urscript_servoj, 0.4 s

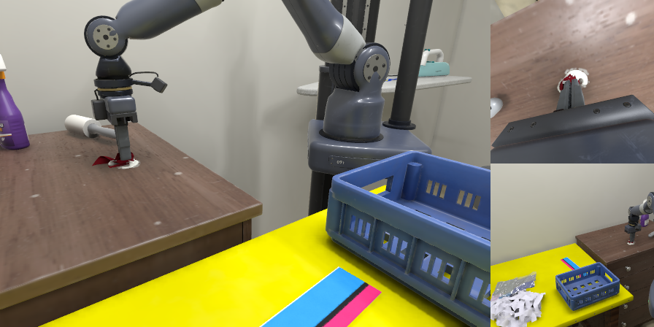R joints 60 54 62 0 64 -13, 343 -491 822, 1 0 -100, 74 67 1, 2. Torso joints 428. Camera 889 -132 1027, -92 -17 -35, -18 98 0
servoj([1.0501, 0.9444, 1.0811, 0.0074, 1.1160, -0.2230])
rq_move(250)
set_torso([0.428])

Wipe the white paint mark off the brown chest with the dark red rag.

servoj([1.0515, 0.9522, 1.0846, 0.0111, 1.1046, -0.2258])
rq_move(255)
